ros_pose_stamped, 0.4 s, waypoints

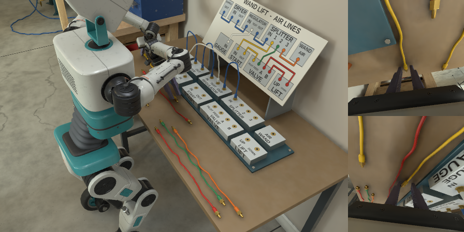R 413 15 824, 11 -56 -82, 98 20 0, 35. L 490 444 824, 10 56 -82, -98 17 0, 27. Base. Camera -276 -1005 1783, 42 62 -67, 83 -55 0
right_pose: {position: {x: 0.4131, y: 0.0147, z: 0.8239}, orientation: {x: 0.602, y: 0.740, z: -0.191, w: 0.231}}
right_gripper: {position: 0.0349}
left_pose: {position: {x: 0.4901, y: 0.4442, z: 0.8239}, orientation: {x: -0.613, y: 0.731, z: 0.194, w: 0.229}}
left_gripper: {position: 0.0266}
base: {forward: 0.0000, left: 0.0000, turn_left: 0.000}

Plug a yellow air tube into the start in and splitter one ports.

right_pose: {position: {x: 0.4131, y: 0.0147, z: 0.8179}, orientation: {x: 0.602, y: 0.740, z: -0.190, w: 0.232}}
left_pose: {position: {x: 0.4901, y: 0.4442, z: 0.8159}, orientation: {x: -0.614, y: 0.731, z: 0.192, w: 0.229}}
left_gripper: {position: 0.0196}
